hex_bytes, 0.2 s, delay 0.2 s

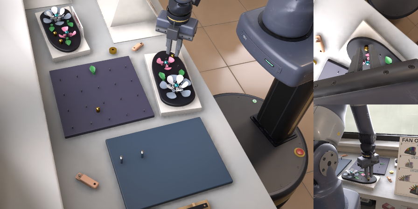R 102 750 833, -1 100 0, 94 0 -33, 16. Base. Camera 815, 5 77 63, 100 -7 0

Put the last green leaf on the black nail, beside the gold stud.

71E6C07FC805804B78C38800800800
